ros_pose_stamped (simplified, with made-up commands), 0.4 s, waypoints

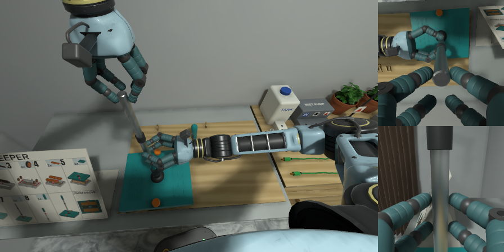R 379 38 261, 17 99 0, 99 -17 0, 17, tips 19 -17 131, 19 16 131, -19 16 131, -19 -17 130. L 397 37 483, 0 0 -100, 25 97 0, 16, tips 19 16 131, 19 -16 131, -19 -13 131, -19 13 131. Base. Camera 126 -20 687, 59 -16 -79, -26 -97 0
right_pose: {position: {x: 0.3791, y: 0.0376, z: 0.2615}, orientation: {x: -0.540, y: -0.455, z: -0.542, w: 0.455}}
right_gripper: {position: 0.0174}
right_thumb: {thumb_x: 0.0187, thumb_y: -0.0174, thumb_z: 0.1308}
right_index: {index_x: 0.0186, index_y: 0.0162, index_z: 0.1308}
right_middle: {middle_x: -0.0186, middle_y: 0.0161, middle_z: 0.1307}
right_ring: {ring_x: -0.0186, ring_y: -0.0175, ring_z: 0.1303}
left_pose: {position: {x: 0.3974, y: 0.0369, z: 0.4831}, orientation: {x: -0.124, y: -0.992, z: 0.000, w: 0.001}}
left_gripper: {position: 0.0163}
left_thumb: {thumb_x: 0.0189, thumb_y: 0.0161, thumb_z: 0.1311}
left_index: {index_x: 0.0186, index_y: -0.0164, index_z: 0.1312}
left_middle: {middle_x: -0.0186, middle_y: -0.0130, middle_z: 0.1310}
left_ring: {ring_x: -0.0186, ring_y: 0.0129, ring_z: 0.1311}
base: {forward: 0.0000, left: 0.0000, turn_left: 0.000}

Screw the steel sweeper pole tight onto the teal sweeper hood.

right_pose: {position: {x: 0.3793, y: 0.0374, z: 0.2615}, orientation: {x: -0.539, y: -0.455, z: -0.543, w: 0.455}}
right_gripper: {position: 0.0173}
right_index: {index_x: 0.0186, index_y: 0.0161, index_z: 0.1307}
right_middle: {middle_x: -0.0186, middle_y: 0.0161, middle_z: 0.1306}
right_ring: {ring_x: -0.0186, ring_y: -0.0174, ring_z: 0.1302}
left_pose: {position: {x: 0.3950, y: 0.0320, z: 0.4836}, orientation: {x: -0.259, y: -0.966, z: 0.000, w: 0.000}}
left_gripper: {position: 0.0166}
left_thumb: {thumb_x: 0.0189, thumb_y: 0.0156, thumb_z: 0.1306}
left_index: {index_x: 0.0186, index_y: -0.0177, index_z: 0.1311}
left_middle: {middle_x: -0.0186, middle_y: -0.0053, middle_z: 0.1310}
left_ring: {ring_x: -0.0186, ring_y: 0.0052, ring_z: 0.1311}
base: {forward: 0.0000, left: 0.0001, turn_left: 0.000}
